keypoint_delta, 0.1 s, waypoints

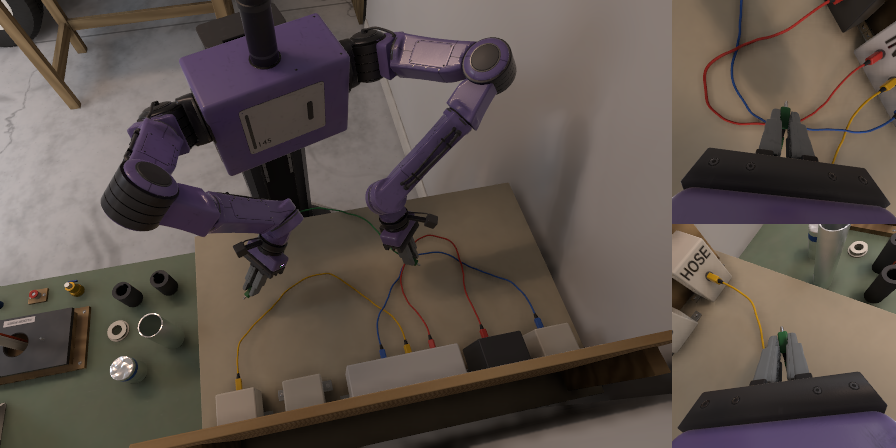R -210 966 314, -42 73 -54, -76 5 65, 13. L 187 966 395, 37 86 -35, -53 -11 -84, 13. Base. Camera 1043, 0 89 45, 100 0 0

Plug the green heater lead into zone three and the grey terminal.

R519496466548498485561499457 L456496443461499482456499452 B500500500
